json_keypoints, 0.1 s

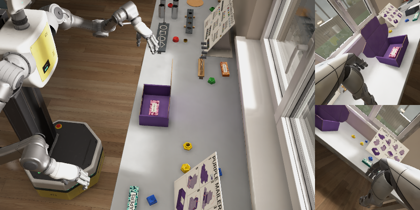R 392 -546 899, 5 0 -100, 100 6 5, 65, tips 12 10 134, 25 91 135, 7 91 135, -11 92 131. L 576 282 986, 8 -4 -100, -86 50 -9, 104, tips 9 10 133, 25 -112 135, 6 -113 135, -12 -113 131. Base. Camera 778 -1111 2056, -6 67 -74, 99 11 2
{"right": {"points": [385.4, -546.2, 1018.3, 349.5, -548.6, 896.2, 434.3, -543.5, 900.8], "thumb": [11.9, 10.0, 133.9], "index": [25.0, 91.3, 135.1], "middle": [6.6, 91.4, 135.5], "ring": [-11.3, 92.1, 131.2]}, "left": {"points": [566.0, 286.9, 1105.7, 522.3, 312.5, 980.6, 628.9, 250.8, 991.9], "thumb": [8.8, 9.9, 133.1], "index": [24.6, -112.2, 134.9], "middle": [6.3, -112.8, 135.5], "ring": [-11.6, -113.2, 131.4]}, "base": [0.0, 0.0, 0.000]}

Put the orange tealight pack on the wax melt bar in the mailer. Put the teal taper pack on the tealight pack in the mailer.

{"right": {"points": [387.3, -546.2, 1017.9, 350.9, -548.6, 895.9, 435.9, -543.4, 900.2], "thumb": [12.2, 9.8, 133.9], "index": [25.0, 91.0, 135.2], "middle": [6.6, 91.1, 135.5], "ring": [-11.2, 91.8, 131.2]}, "left": {"points": [567.8, 286.9, 1104.8, 523.9, 312.5, 979.7, 630.5, 250.8, 990.8], "thumb": [8.7, 9.3, 133.6], "index": [24.7, -111.8, 135.3], "middle": [6.2, -113.1, 135.2], "ring": [-11.3, -113.4, 131.1]}, "base": [26.5, -1.1, 0.002]}
